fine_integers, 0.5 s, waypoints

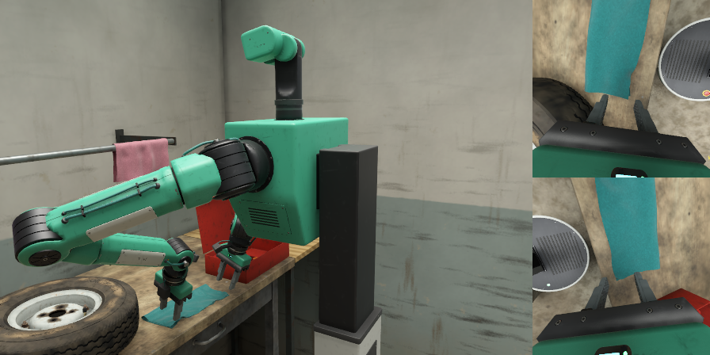R 353 -80 60, 33 8 -94, 94 -5 32, 48. L 371 166 60, 33 -12 -94, -94 4 -33, 48. Base. Camera -492 971 656, 53 -83 -17, -84 -54 -2
35323,-8007,5966,21205,20355,4457,4789,37058,16555,5960,-20134,21482,-4724,4789,0,0,0

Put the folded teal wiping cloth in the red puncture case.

35318,-7977,8438,21197,20349,4437,4789,37014,16514,8514,-20135,21478,-4719,4789,2,1,0
